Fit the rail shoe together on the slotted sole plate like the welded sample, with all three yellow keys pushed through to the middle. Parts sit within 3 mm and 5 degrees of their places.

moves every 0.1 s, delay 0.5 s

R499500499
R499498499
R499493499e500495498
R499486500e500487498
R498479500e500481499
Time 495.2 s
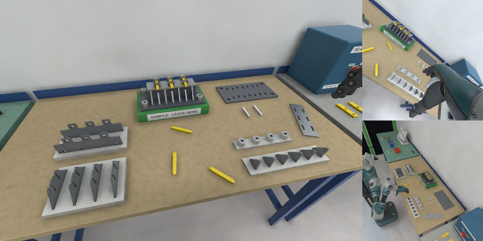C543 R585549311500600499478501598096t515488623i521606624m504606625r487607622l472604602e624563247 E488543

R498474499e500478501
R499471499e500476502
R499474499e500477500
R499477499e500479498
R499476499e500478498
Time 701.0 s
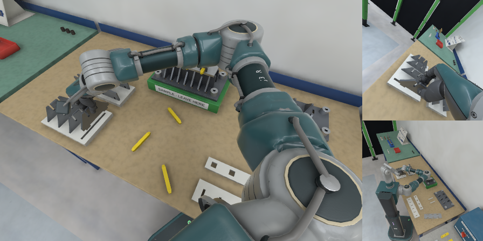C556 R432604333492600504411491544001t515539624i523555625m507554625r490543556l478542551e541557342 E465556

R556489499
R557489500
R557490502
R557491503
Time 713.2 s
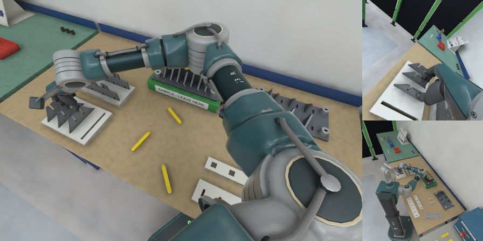C556 R407610339492600504410491543020t515529625i524564625m506564626r490540566l479539560e515559341 E465556

R501500498
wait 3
R499504498500501500500
R499510498t500501500m500499500
R499517498i500499500
R500520499i499500500
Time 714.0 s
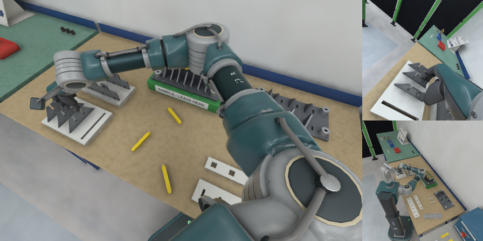C556 R408610339492600504410491543020t515529625i524564625m506564626r490540566l479539560e515559341 E465556

R500518499t500505499i499497500m500497499l500500499
R500514498t500501500i500499500m500499500
hold
R500502498m500501500
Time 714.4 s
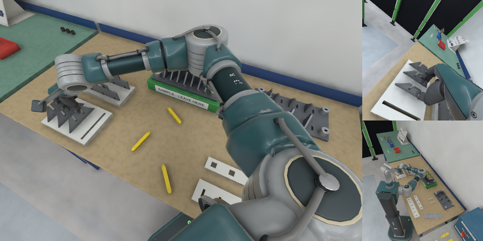C556 R407614339492600504411491544019t515530625i524564625m506563626r490540566l479539560e515561341 E465556

hold
R500500499t500505500i500495500m500494500l500500501
Rm500495500
Rt500505500i500495500m500495500
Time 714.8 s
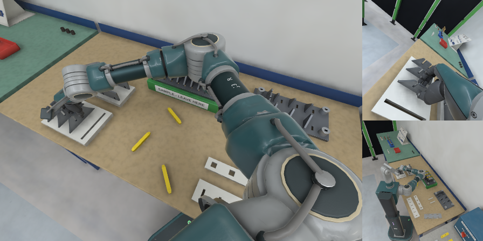C556 R407620339492600504411491544015t515532624i523562625m506562625r491540566l479539559e515564340 E465556

Rt500505500i500495500m500494500
Rt500505500i500495500
Rt500500499i500494500m500499500
Rt500505498i499498499m500497498
Rt501512496i499496498m499494497r500500498l500501498
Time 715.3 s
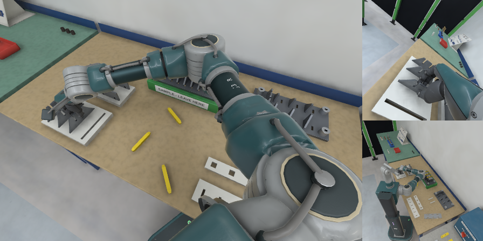C556 R407620339492600504411491544008t515535624i524558625m506558625r490540566l479539560e515565340 E465556

Rt502520493i498494496m499491495r500500497l501500497
Rt502520492i498492496m499491495l501500497
Rt502519493m499490495r500500497l501500497
Ri498491497r499500497
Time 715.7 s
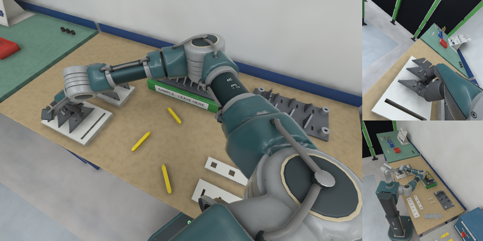C556 R407620339492600504411491544004t515536625i524554626m506555626r490540566l479539560e515565340 E465556

Rl500500498
Rr500500497l500500498
hold
R500498499m500490495r500501497l500501498
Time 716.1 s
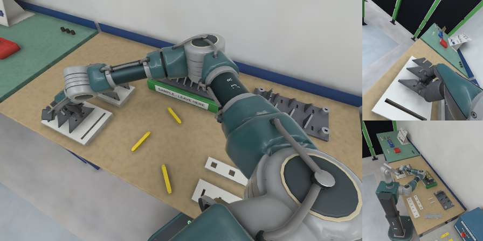C556 R407620339492600504411491544001t515539624i524555625m506554625r491540563l479539557e515565340 E465556

R500494499
R500489499
R499483498r500501499l500501498
R499482498
R498482499e499489501
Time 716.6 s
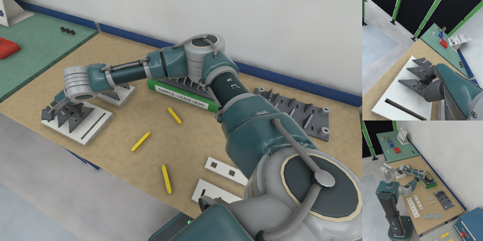C556 R407620339492600504411491544001t515539624i524554625m505554625r490540558l479540553e515565340 E465556

R498486500r499501499l500501499e499489501
R498491500
R499496499
hold
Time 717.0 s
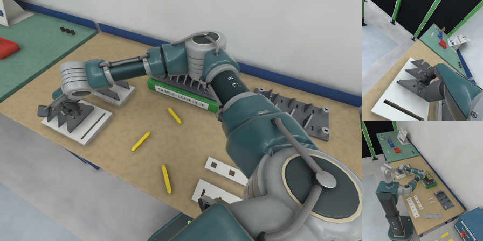C556 R407616339492600504411491544001t515539624i524554625m506554625r490541557l478541552e515563340 E465556

hold
R502493498
R507487498
R518482497
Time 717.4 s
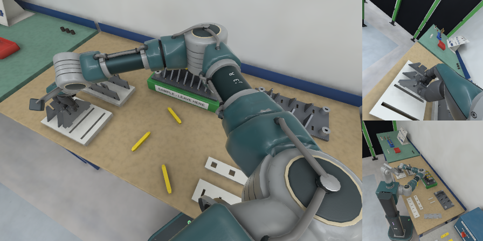C556 R407611339492600504411491544001t515539624i524555625m506554625r490542556l478542550e514559341 E465556

R530483495
R543484495
R551486494500499500500
R555487493e553493500
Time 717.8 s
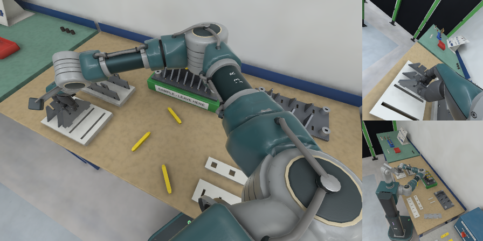C556 R407610339492600504411491544001t515539624i524555625m506554625r490542556l478542550e515559341 E465556

R556487492e555490497
R557487492e558490492
R557487493
R557486493
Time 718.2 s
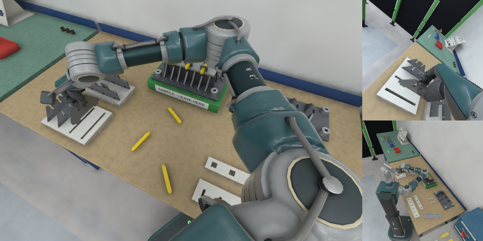C556 R423603338492600504410491544001t515539624i524555625m506554625r490542556l478542550e531555343 E465556

R557488493
R558488494
R558489495
R559489497
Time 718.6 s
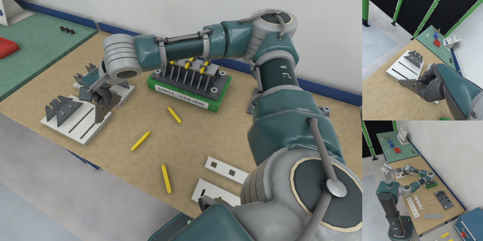C556 R446599335491600504410491543001t515539624i524555625m506554625r490542556l478542550e554552340 E465556

R559490498500499499500
R559491500
R559492501500500499500
R559493502
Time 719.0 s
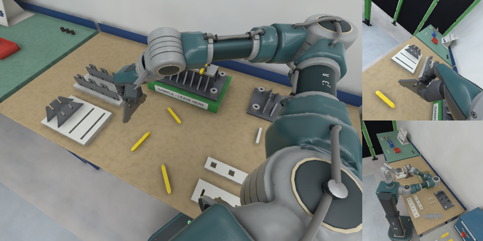C556 R469594333491600503410491543001t515539624i524555625m506554625r490542556l478542550e578551330 E465556

R559494503500500499500e537506437
R559496505e528509439
R559496507e523510442
R559497508500500499500e517509446
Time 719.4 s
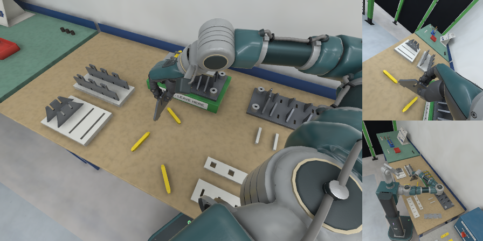C556 R493591334492600503410491543001t515539624i524555625m506554625r490542556l478542550e600551309 E465556

R559499508e511510453
R558499510
R558501511499500499500
R557501513
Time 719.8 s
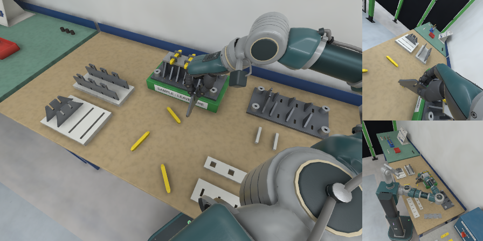C556 R516589336491600503410491542001t515539624i524555625m506554625r490542556l478542550e612554285 E465556

R557501514e501507484
R556502514e500508490
R556502514500500498500t501518493i498490496m500491496r500501500e500507494
R556502514
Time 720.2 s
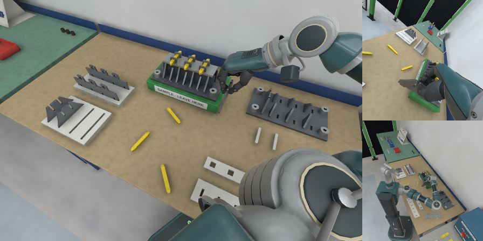C556 R540590340491600502410491542001t515539624i524555625m506554625r490542556l478542550e616558269 E465556

R556503514
R555508513
R552515513499499499500
R544527511
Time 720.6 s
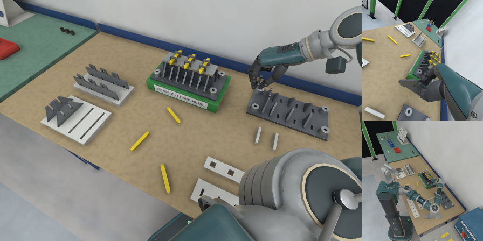C556 R562591346491600502410491542001t515539624i524554625m506554626r490543556l478542550e616560263 E465556

R533537508
R519540504
R508536501e498512504
R501528500e498511502
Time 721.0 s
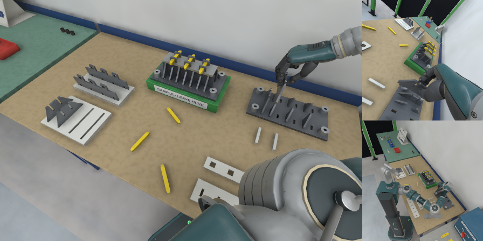C556 R585595352492600501409492541001t515539624i524554625m507554626r490543556l478542550e616561265 E465556

R500519500e499505503
R499509500e499502502
R499502499e500500503
Re500499502
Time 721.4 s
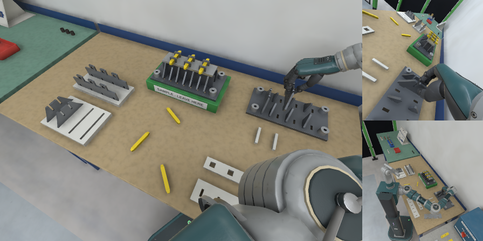C556 R594610355492600501409492541001t515539624i524554625m507554626r490543556l478542550e615563267 E465556

hold
hold
hold
hold
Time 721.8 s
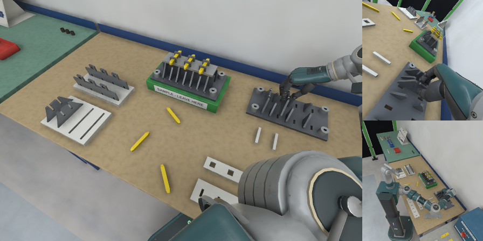C556 R594616355492600501409492541001t515539624i524554625m507554626r490543556l478542550e615565267 E465556

R498498500
hold
hold
R498499500
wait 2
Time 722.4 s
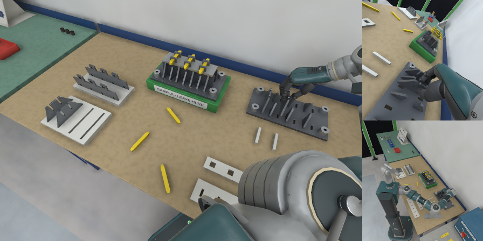C556 R595616355492600501409492541001t515539624i524554625m507554626r490543556l478542550e615565267 E465556

R499499499
R500501499500501500500
R501503499
R501504499501501500500
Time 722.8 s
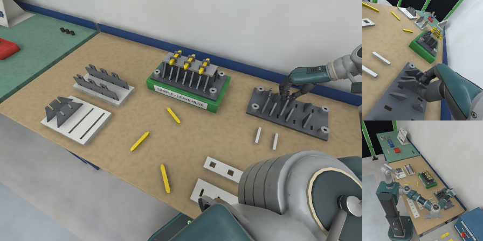C556 R594616355492600501409492541001t515539624i524554625m507554626r490543556l478542550e615565267 E465556

R500504499501501500500
R499504498t502518493m499490495
R499504499
R499504499
R499504500
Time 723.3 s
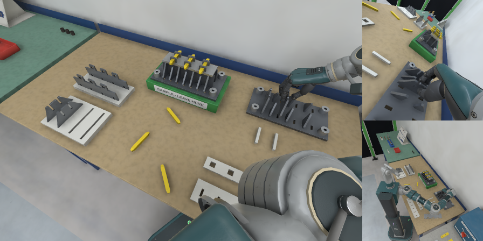C556 R595617355492600501410492542001t515539624i524554625m507554626r490543556l478542550e615565267 E465556

R499505499
R500507499
R500499500
hold
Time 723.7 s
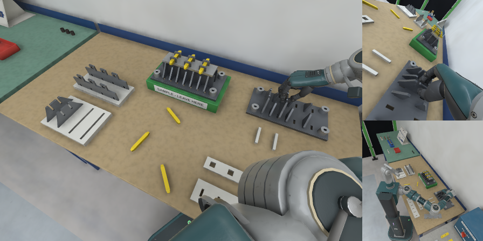C556 R595619355492600502410492543001t515539624i524554625m507554626r490543556l478542550e615566266 E465556

hold
hold
hold
hold
